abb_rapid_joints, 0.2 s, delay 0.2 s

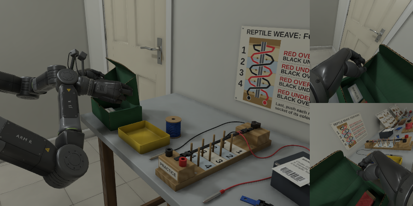R joints 56 15 -49 114 -23 -102 123, 604 -97 142, 85 27 -46, 36 -93 11, 0, tips 18 39 124, 25 54 127, 7 51 124, -10 43 56, -22 42 51. L joints 69 23 -64 114 -10 -107 139, 603 102 141, 85 -26 -46, -35 -93 -12, 0, tips 19 -39 125, 27 -55 126, 6 -50 123, -10 -43 56, -22 -42 50. Torso joints 180. Base. Camera 160 -930 440, 53 78 -34, 82 -57 -1
T_ROB_R: MoveAbsJ [55.9,14.6,-48.8,114.0,-22.8,-101.9,123.4], vmax, fine, tool0;
T_ROB_R: g_MoveTo 0.0;
T_ROB_R: Set_thumb [17.7,39.2,124.1];
T_ROB_R: Set_index [24.8,53.8,126.6];
T_ROB_R: Set_middle [7.0,51.0,123.9];
T_ROB_R: Set_ring [-9.9,43.0,56.2];
T_ROB_R: Set_little [-21.7,41.6,50.8];
T_ROB_L: MoveAbsJ [69.0,23.2,-64.1,114.0,-9.7,-106.9,139.3], vmax, fine, tool0;
T_ROB_L: g_MoveTo 0.0;
T_ROB_L: Set_thumb [18.7,-39.0,124.6];
T_ROB_L: Set_index [26.7,-54.7,125.7];
T_ROB_L: Set_middle [6.0,-50.0,123.3];
T_ROB_L: Set_ring [-10.5,-42.7,55.8];
T_ROB_L: Set_little [-22.0,-41.8,50.5];
Set_torso [180.1];
Set_base [0.0,0.0,0.0];

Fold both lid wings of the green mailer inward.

T_ROB_R: MoveAbsJ [52.3,18.9,-55.6,117.1,-29.9,-96.6,124.2], vmax, fine, tool0;
T_ROB_R: Set_thumb [13.3,54.0,117.3];
T_ROB_R: Set_index [20.0,37.6,119.9];
T_ROB_R: Set_middle [5.9,50.3,122.9];
T_ROB_R: Set_ring [-10.0,43.2,56.1];
T_ROB_R: Set_little [-21.3,41.6,50.7];
T_ROB_L: MoveAbsJ [66.2,28.9,-70.4,118.4,-17.3,-99.1,139.2], vmax, fine, tool0;
T_ROB_L: g_MoveTo 0.1;
T_ROB_L: Set_thumb [13.5,-55.9,117.6];
T_ROB_L: Set_index [20.4,-42.2,119.9];
T_ROB_L: Set_middle [6.3,-51.2,123.2];
T_ROB_L: Set_ring [-10.7,-43.0,55.5];
T_ROB_L: Set_little [-21.6,-41.8,50.4];
Set_base [0.2,-0.1,0.0];
